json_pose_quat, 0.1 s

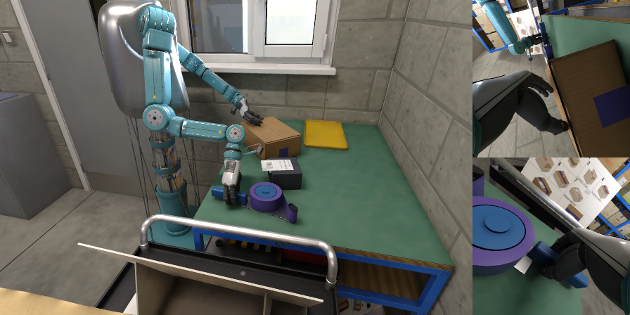R 143 -564 836, 5 -6 -100, -71 -71 1, 20, tips 15 28 125, 22 63 126, 4 62 126. L 453 -181 936, 69 -55 -46, 59 80 -7, 70, tips 14 -4 124, 21 -90 126, 4 -89 125. Base. Camera -134 -1227 1409, 35 80 -49, 91 -41 -3
{"right": {"position": [0.143, -0.564, 0.836], "rotation": [0.017, 0.923, -0.382, 0.032], "gripper": 0.020, "thumb": [0.015, 0.028, 0.125], "index": [0.022, 0.063, 0.126], "middle": [0.004, 0.062, 0.126]}, "left": {"position": [0.453, -0.181, 0.936], "rotation": [0.483, 0.250, 0.817, -0.192], "gripper": 0.070, "thumb": [0.014, -0.004, 0.124], "index": [0.021, -0.090, 0.126], "middle": [0.004, -0.089, 0.125]}, "base": [0.000, 0.000, 0.000]}

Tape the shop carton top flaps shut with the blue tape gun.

{"right": {"position": [0.145, -0.562, 0.833], "rotation": [0.012, 0.923, -0.383, 0.033], "gripper": 0.009, "thumb": [0.015, 0.036, 0.123], "index": [0.021, 0.056, 0.124], "middle": [0.005, 0.057, 0.124]}, "left": {"position": [0.452, -0.180, 0.929], "rotation": [0.478, 0.249, 0.821, -0.188], "gripper": 0.071, "thumb": [0.023, -0.004, 0.124], "index": [0.024, -0.091, 0.125]}}
